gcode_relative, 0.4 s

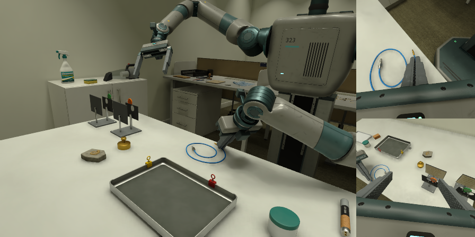R 480 -496 241, 64 40 -66, 36 -91 -20, 128. L 454 -144 17, -35 -54 -76, -84 54 0, 2. Camera 1100 186 348, -73 -61 -32, -65 76 3

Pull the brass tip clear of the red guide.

T1 G91 G1 X14.3 Y22.0 Z-13.0 A7.4 B1.9 C2.0 S128.0
T2 G91 G1 X0.0 Y0.0 Z0.0 A0.0 B0.0 C0.0 S0.0
